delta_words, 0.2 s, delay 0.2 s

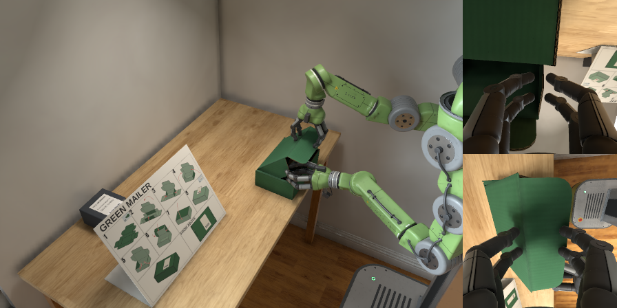R 272 850 1138, -3 100 2, 84 4 -54, 60, tips 18 -38 147, 18 38 146, -18 38 146, -18 -37 147. L 205 924 1029, -83 24 50, -50 5 -86, 16, tips 18 16 146, 18 -16 147, -18 -16 147, -18 16 146. Base. Camera 1042, -1 63 78, 100 1 0

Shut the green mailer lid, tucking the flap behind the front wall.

R right 0 tipaway 0 open 1i500499500m500500500r500500500 L right 1 up 6 near 69 tipnear 1 ccw 4 open 1t500501500i500500500m500500500r500500500 B500500500
